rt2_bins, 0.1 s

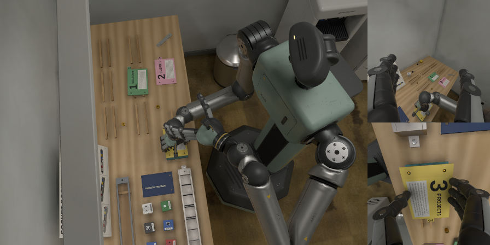R 438 -179 62, 0 1 -100, 94 -34 0, 80, tips 0 -48 145, 23 49 147, 0 49 147, -23 49 147. L 423 -107 622, 31 -92 -24, -94 -33 4, 126, tips 0 76 145, 23 -74 147, 0 -74 147, -23 -74 147. Base. Camera 626 278 1758, -15 -30 -94, -88 47 -1

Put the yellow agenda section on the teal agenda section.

0 128 127 126 128 128 128 123 128 128 128 128 128 128 128 128 128 128 128 128 128 128 128 128 128 128 0 128 128 128 128 128 128 128 128 128 128 128 128 128 128 128
